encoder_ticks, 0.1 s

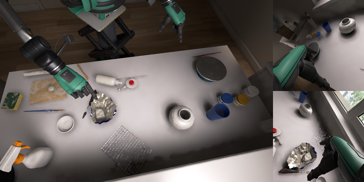R joints 39 142 -58 123 -34 23 147, 343 -502 203, 0 0 -100, 100 0 0, 72, tips 15 -12 123, 16 105 124, 6 43 74, -10 40 66, -21 39 60. L joints 92 15 -69 104 49 -104 76, 495 -51 254, 0 0 -100, -100 0 0, 72, tips 15 12 123, 16 -106 124, 6 -44 74, -10 -40 66, -21 -39 60. Torso joints 204. Camera 650 -579 708, -23 36 -90, 82 57 2
2491,3660,1392,3453,1667,2305,3719,72,15,-12,123,16,105,124,6,43,74,-10,40,66,-21,39,60,3095,2221,1260,3237,2603,862,2911,72,15,12,123,16,-106,124,6,-44,74,-10,-40,66,-21,-39,60,204

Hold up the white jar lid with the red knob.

2547,3698,1401,3454,1686,2358,3713,72,15,-12,123,16,106,124,6,43,74,-10,40,66,-21,39,60,3095,2209,1291,3253,2585,826,2903,72,15,12,123,16,-106,124,6,-44,74,-10,-40,66,-21,-38,60,181
